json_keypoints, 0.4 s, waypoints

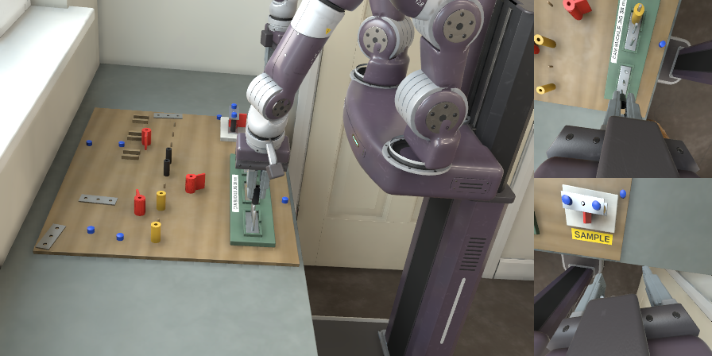R 288 -367 145, 0 1 -100, 34 -94 -1, 68. L 353 175 118, 0 -21 -98, -100 -1 0, 12. Base. Camera 448 1184 759, -9 -85 -52, -99 5 11
{"right": {"points": [287.9, -368.2, 265.3, 273.3, -325.6, 145.6, 302.8, -408.4, 144.9]}, "left": {"points": [352.2, 201.0, 235.6, 336.5, 175.1, 118.3, 368.9, 175.6, 118.3]}, "base": [0.0, 0.0, 0.000]}

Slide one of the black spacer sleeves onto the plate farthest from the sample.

{"right": {"points": [287.9, -368.3, 265.2, 273.3, -325.7, 145.6, 302.8, -408.5, 144.9]}, "left": {"points": [351.0, 206.3, 218.4, 341.6, 180.8, 101.0, 362.0, 181.1, 101.1]}, "base": [0.0, -0.1, 0.000]}
